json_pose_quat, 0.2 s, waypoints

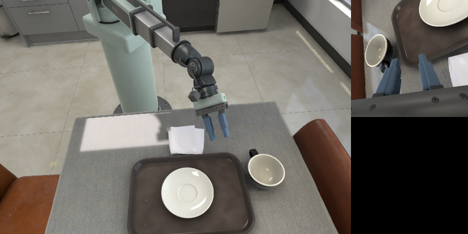R 306 835 92, 41 67 -62, 53 -73 -44, 34. Camera 712 1043 706, -47 -45 -76, -66 75 -4
{"arm": {"position": [0.306, 0.835, 0.092], "rotation": [0.316, -0.879, -0.192, -0.302], "gripper": 0.034}}

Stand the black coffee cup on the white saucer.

{"arm": {"position": [0.271, 0.864, 0.094], "rotation": [0.268, -0.846, -0.310, -0.340], "gripper": 0.040}}
